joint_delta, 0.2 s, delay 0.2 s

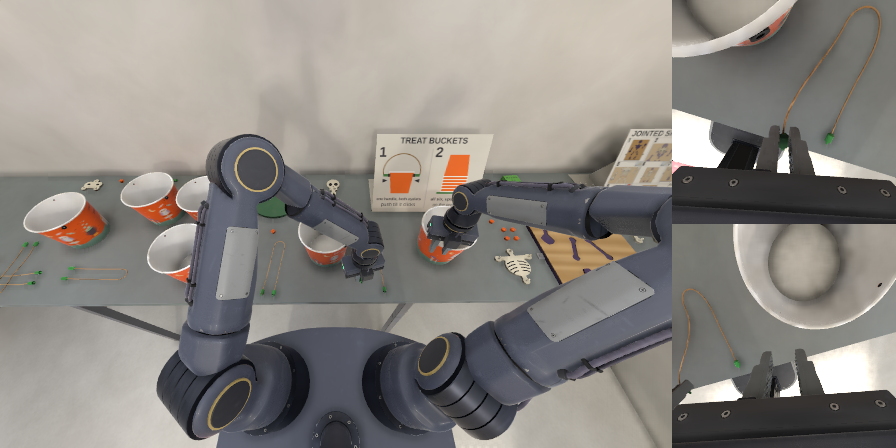R joints 36 22 29 115 -41 50 -149, 388 -300 171, 0 0 -100, -21 -98 0, 25. L joints -28 59 18 106 -50 42 -80, 341 -76 81, 1 0 -100, 26 -97 1, 10. Torso joints 574. Base. Head 0 54. Camera 46 -2 778, 58 0 -81, 0 -100 0

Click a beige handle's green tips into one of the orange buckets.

R383510509630431442669500 L545391486563559511575490 B500500500 E500500
